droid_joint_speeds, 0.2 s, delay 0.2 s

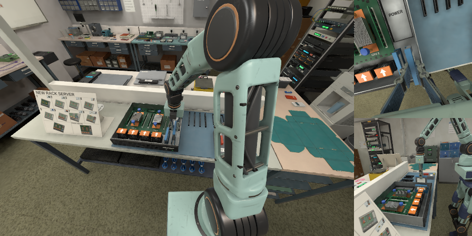R joints -9 23 12 115 -7 43 34, 441 138 140, 1 0 -100, -15 -99 0, 14. Torso joints 442. Base. Head -1 47. Camera 0 134 697, 68 -1 -73, -2 -100 0

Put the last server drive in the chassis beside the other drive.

[-0.02, 0.04, -0.01, 0.02, -0.02, -0.06, 0.03, 1.00, 0.000, 0.000, 0.000, 0.00, 0.00, 0.00]
